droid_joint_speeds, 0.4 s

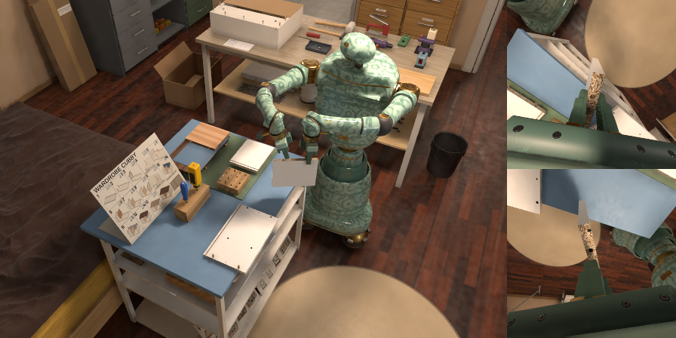R joints 104 23 -79 61 -120 124 57, 591 -137 262, -16 26 -95, -86 -51 1, 0. L joints 106 -2 -88 64 131 -115 44, 539 -53 227, 2 0 -100, 87 49 2, 15. Torso joints 270. Base. Camera 1951 393 1562, -65 -33 -69, -45 89 0

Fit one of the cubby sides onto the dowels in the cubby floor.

[0.00, 0.02, 0.00, 0.01, 0.00, 0.00, 0.00, 1.00, 0.00, -0.02, 0.00, -0.02, 0.00, 0.00, 0.00, 1.00, 0.000, 0.046, 0.247, -0.166]
